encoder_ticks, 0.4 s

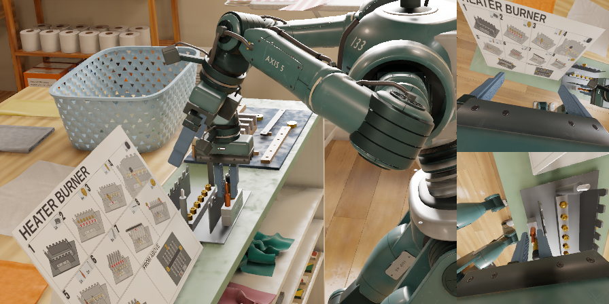R joints 86 8 -97 96 85 -82 2, 388 44 81, 0 1 -100, 100 -7 0, 18. L joints 0 101 26 129 98 -81 39, 386 336 313, 47 -3 -88, -7 -100 -1, 110. Torso joints 378. Base. Camera 88 1441 792, 19 -90 -40, -98 -18 -5
3023,2142,944,3138,3015,1111,2074,18,2048,3198,2349,3512,3158,1122,2497,110,378,0,0,2048

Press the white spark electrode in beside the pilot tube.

3089,2241,1004,3212,3086,1041,2047,18,2047,3201,2350,3512,3160,1124,2498,110,378,0,0,2048
